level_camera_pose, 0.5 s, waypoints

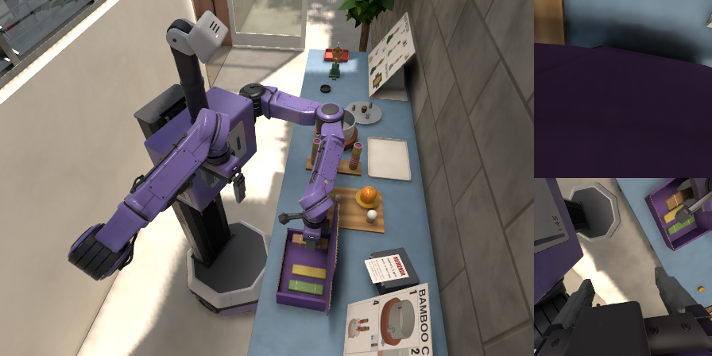R -140 669 526, 0 100 0, 84 0 -55, 94. L 102 921 504, 0 100 0, -20 0 -98, 33. Base. Camera 1042, -3 77 64, 100 4 0
R465667382500600500584500445094 L526730376500600500480500402033 B500500500

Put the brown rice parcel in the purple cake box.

L525739376500600500481500402029
